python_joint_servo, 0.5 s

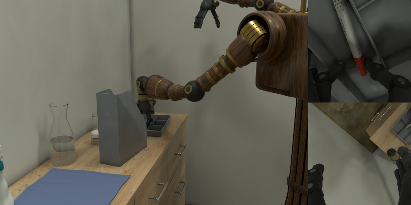R joints 111 -21 6 8 -115 -66, 666 20 539, 0 0 -100, 0 100 0, 126, tips 0 -75 145, 23 74 147, 0 74 147, -23 74 147. L joints 36 24 56 19 -94 1, 617 475 20, -1 0 -100, -97 -26 0, 12, tips 0 17 143, 23 -86 141, 0 -13 144, -23 -85 142. Torso joints 771. Camera -970 1295 580, 85 -47 -24, -49 -87 -1
right.servo_j([1.941, -0.375, 0.101, 0.148, -2.015, -1.155])
right.gripper.move(0.126)
right.move_thumb(0.000, -0.075, 0.145)
right.move_index(0.023, 0.074, 0.147)
right.move_middle(0.000, 0.074, 0.147)
right.move_ring(-0.023, 0.074, 0.147)
left.servo_j([0.628, 0.425, 0.975, 0.335, -1.648, 0.026])
left.gripper.move(0.012)
left.move_thumb(0.000, 0.017, 0.143)
left.move_index(0.023, -0.086, 0.141)
left.move_middle(0.000, -0.013, 0.144)
left.move_ring(-0.023, -0.085, 0.142)
torso.move(0.771)

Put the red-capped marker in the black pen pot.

right.servo_j([1.917, -0.376, 0.147, 0.140, -2.038, -1.152])
left.servo_j([0.631, 0.428, 0.964, 0.344, -1.643, 0.186])
left.gripper.move(0.000)
left.move_thumb(0.000, 0.004, 0.138)
left.move_index(0.023, -0.078, 0.145)
left.move_middle(0.000, 0.009, 0.134)
left.move_ring(-0.023, -0.078, 0.145)
